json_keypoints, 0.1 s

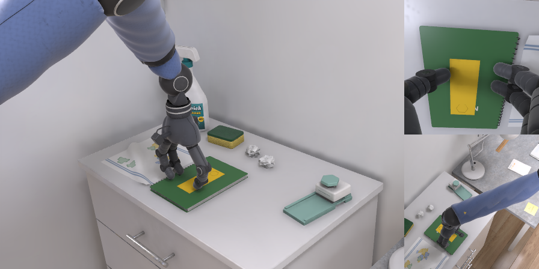R 603 -718 33, 1 1 -100, 71 71 2, 65, tips 0 -44 170, 15 43 172, -15 43 172. Camera -427 -874 658, 89 9 -44, 6 -99 -9
{"arm": {"points": [601.7, -719.9, 153.3, 572.9, -748.2, 32.6, 632.8, -688.4, 34.0], "thumb": [0.0, -44.3, 170.2], "index": [15.2, 43.0, 171.7], "middle": [-15.2, 42.7, 171.6]}}

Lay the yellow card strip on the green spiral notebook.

{"arm": {"points": [601.5, -719.4, 156.4, 571.3, -749.0, 35.7, 633.9, -686.5, 37.1], "thumb": [0.0, -46.3, 173.2], "index": [15.2, 44.0, 174.7], "middle": [-15.2, 44.8, 174.6]}}
